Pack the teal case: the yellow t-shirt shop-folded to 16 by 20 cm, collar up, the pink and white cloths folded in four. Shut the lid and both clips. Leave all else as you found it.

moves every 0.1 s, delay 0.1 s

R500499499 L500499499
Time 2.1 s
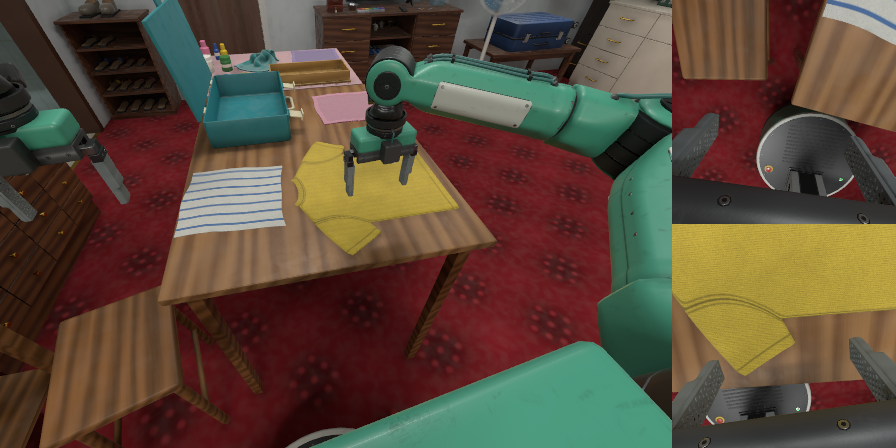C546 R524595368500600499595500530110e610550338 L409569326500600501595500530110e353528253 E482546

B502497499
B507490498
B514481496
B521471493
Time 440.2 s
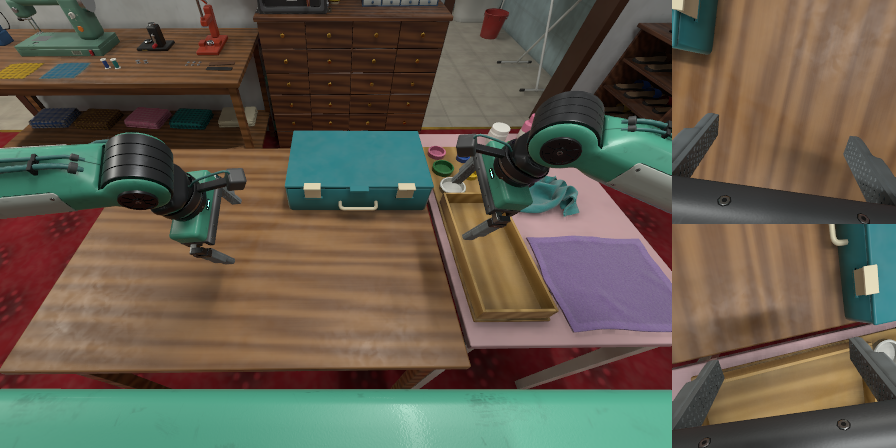C551 R563604341481595524500476597110e651567281 L452609333520593530501531405110e354548287 E500552

hold
hold
hold
hold
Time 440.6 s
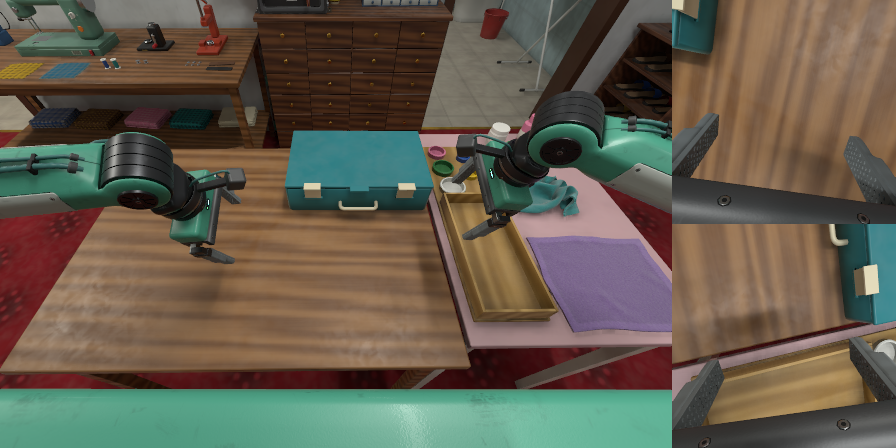C551 R563604341481595524500476597110e651567281 L452609333520593530501531405110e354548287 E500552

hold
hold
hold
hold
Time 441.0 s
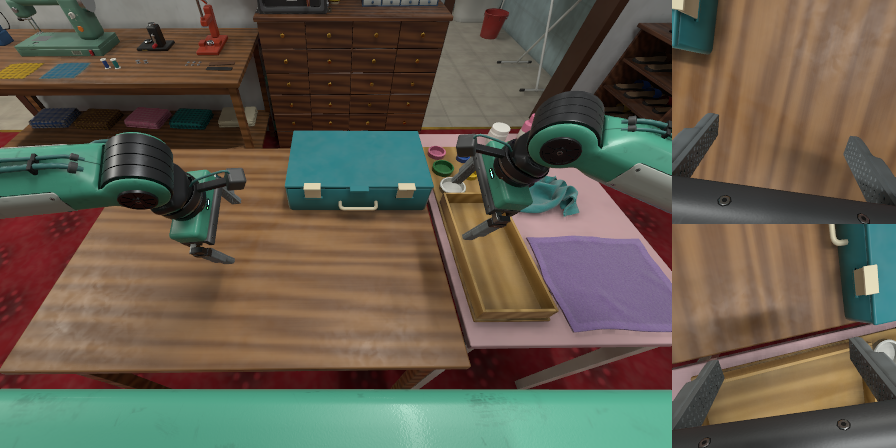C551 R563604341481595524500476597110e651567281 L452609333520593530501531405110e354548287 E500552

done
